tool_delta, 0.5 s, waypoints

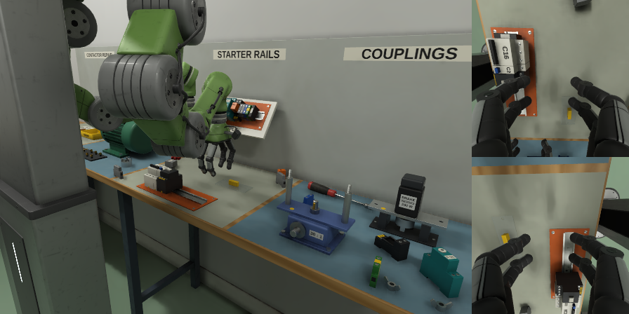R -56 325 911, 0 100 1, -61 1 -79, 59, tips 19 -38 146, 18 38 147, -18 38 147, -18 -38 147. L -173 299 1068, 0 100 0, 62 0 79, 61, tips 19 38 147, 18 -39 147, -18 -39 147, -18 38 147. Base. Camera 439, 0 30 95, 100 -1 0

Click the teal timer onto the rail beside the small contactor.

R500500500500500500501t500500500i500501500m500501500r500500500 L500500500500500500501t500500500i500499500m500500500r500500500 B517442500
